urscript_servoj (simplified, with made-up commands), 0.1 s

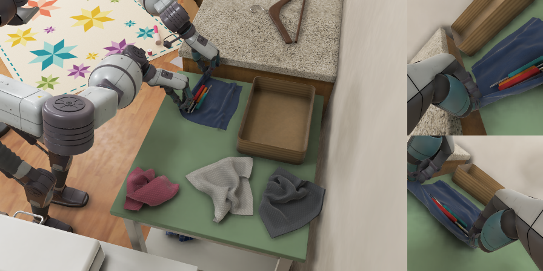R joints 120 17 -110 114 -149 80 -75, 680 138 52, 21 2 -98, 97 10 22, 0, tips 20 49 154, 28 63 155, 6 62 154. L joints 96 65 -76 115 45 -70 50, 721 332 59, -3 17 -99, -100 4 4, 0, tips 20 -53 152, 30 -70 155, 6 -66 153. Torso joints 401. Camera 1004 -855 1079, -16 63 -76, 97 23 -1
right: servoj([2.0911, 0.2934, -1.9228, 1.9832, -2.6005, 1.3921, -1.3021])
right: rq_move(255)
right: set_thumb([0.020, 0.049, 0.154])
right: set_index([0.028, 0.063, 0.155])
right: set_middle([0.006, 0.062, 0.154])
left: servoj([1.6804, 1.1318, -1.3303, 2.0022, 0.7876, -1.2286, 0.8725])
left: rq_move(255)
left: set_thumb([0.020, -0.053, 0.152])
left: set_index([0.030, -0.070, 0.155])
left: set_middle([0.006, -0.066, 0.153])
set_torso([0.401])

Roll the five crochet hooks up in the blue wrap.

right: servoj([2.0891, 0.2917, -1.9318, 1.9926, -2.6464, 1.4064, -1.2793])
right: set_thumb([0.025, 0.081, 0.140])
right: set_index([0.029, 0.043, 0.146])
right: set_middle([0.007, 0.054, 0.149])
left: servoj([1.6667, 1.1453, -1.3264, 2.0243, 0.7392, -1.2046, 0.9031])
left: set_thumb([0.022, -0.060, 0.149])
left: set_index([0.029, -0.063, 0.152])
left: set_middle([0.006, -0.065, 0.153])
